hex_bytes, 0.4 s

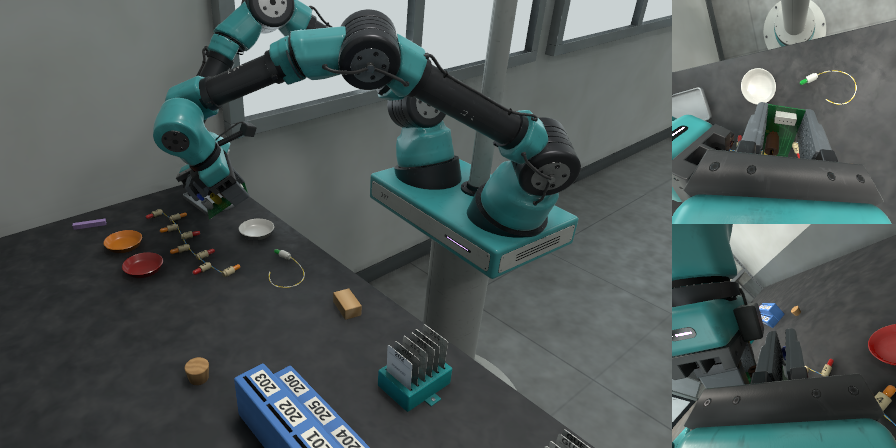R -290 525 1030, 5 3 -100, -88 47 -3, 9. L -209 529 1035, 45 84 30, 30 17 -94, 39. Camera 693, 0 51 86, 100 0 0

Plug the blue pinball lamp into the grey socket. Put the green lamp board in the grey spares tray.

80081D7FE7ED7F0842F03800800800800800800B17
